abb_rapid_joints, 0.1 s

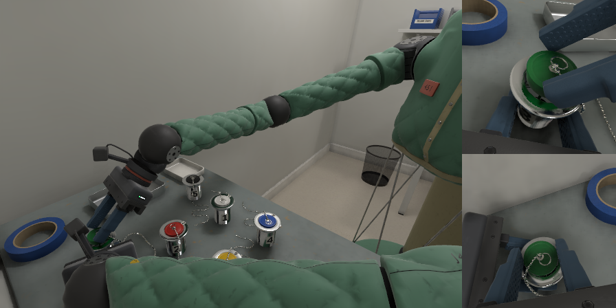R joints 70 -2 -66 57 45 -52 -161, 1044 285 85, 59 45 -67, 61 -79 0, 38. L joints 83 42 -103 62 -23 39 -82, 1047 287 19, 40 -76 -51, -88 -47 0, 41. Torso joints 562. Camera 800 664 442, -5 -89 -46, -100 6 0
T_ROB_R: MoveAbsJ [70.1,-2.2,-65.9,56.8,45.1,-51.5,-161.2], vmax, fine, tool0;
T_ROB_R: g_MoveTo 38.5;
T_ROB_L: MoveAbsJ [83.0,41.5,-103.1,62.2,-23.0,39.2,-81.7], vmax, fine, tool0;
T_ROB_L: g_MoveTo 40.9;
Set_torso [562.4];

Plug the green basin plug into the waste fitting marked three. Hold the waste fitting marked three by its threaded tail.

T_ROB_R: MoveAbsJ [69.8,-2.4,-66.0,56.5,44.9,-51.1,-161.3], vmax, fine, tool0;
T_ROB_R: g_MoveTo 0.0;
T_ROB_L: MoveAbsJ [83.0,41.6,-103.0,62.2,-23.0,39.2,-81.7], vmax, fine, tool0;
T_ROB_L: g_MoveTo 31.1;
